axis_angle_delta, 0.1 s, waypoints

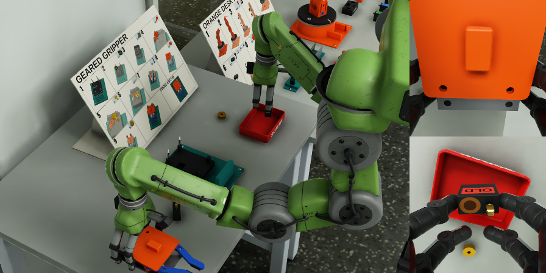R 448 -290 942, 0 1 -100, -33 95 1, 35, tips 18 -25 147, 18 27 147, -18 13 144, -18 -15 144. L 470 335 964, 0 0 -100, 2 100 0, 89, tips 18 54 147, 18 -52 147, -18 -51 147, -18 54 147. Base. Camera -108 1068 2130, 36 -65 -67, -88 -48 0

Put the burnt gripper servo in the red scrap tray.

right position: 0.0 -0.2 -0.2; rotation: -0.78 -0.09 0.62 0.5; gripper: 2.1; thumb: 0.0 0.5 -0.2; index: -0.1 -0.8 -0.2; middle: 0.0 0.5 0.1; ring: 0.0 -0.4 0.1
left position: 0.0 0.0 0.0; rotation: 0.00 0.23 0.97 1.0; gripper: 7.5; thumb: 0.0 -1.8 0.0; index: 0.0 2.6 -0.1; middle: 0.0 2.4 -0.1; ring: 0.0 -2.6 0.0
base: 0.1 0.0 0.1
